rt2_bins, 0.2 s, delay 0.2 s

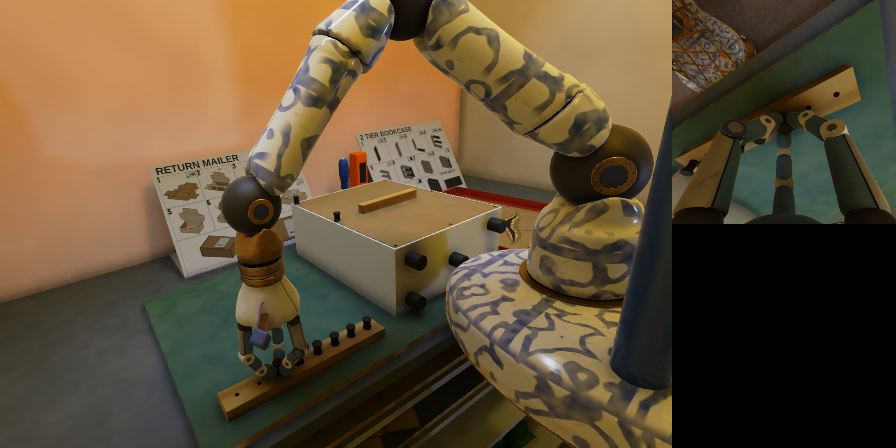R 296 393 47, 0 -1 -100, 88 47 0, 7, tips 0 -10 146, 10 6 146, -10 6 146. Base. Camera -130 567 434, 76 -54 -35, -60 -80 -7

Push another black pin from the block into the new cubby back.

0 128 128 139 128 128 128 238 128 129 128 128 128 128 128 128 128 128 128 128
